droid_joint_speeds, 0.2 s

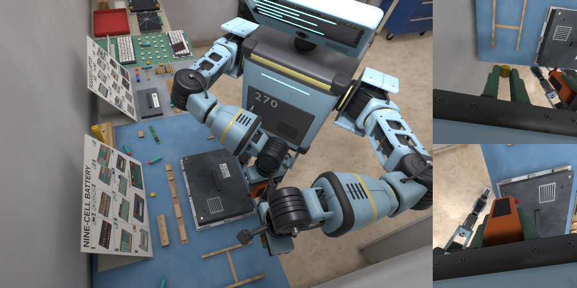R joints 110 -1 -101 93 -81 80 42, 359 82 226, -1 -2 -100, 78 -63 0, 42. L joints 117 29 -101 78 104 -90 1, 539 179 325, 0 -1 -100, -73 -69 0, 18. Torso joints 503. Base. Camera 776 146 988, -51 -30 -81, -56 83 5

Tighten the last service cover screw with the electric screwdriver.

[-0.01, 0.00, -0.01, 0.01, -0.02, -0.01, 0.01, 0.73, 0.01, 0.00, 0.00, 0.01, 0.00, 0.00, 0.00, 1.00, -0.001, 0.000, 0.000, 0.00]
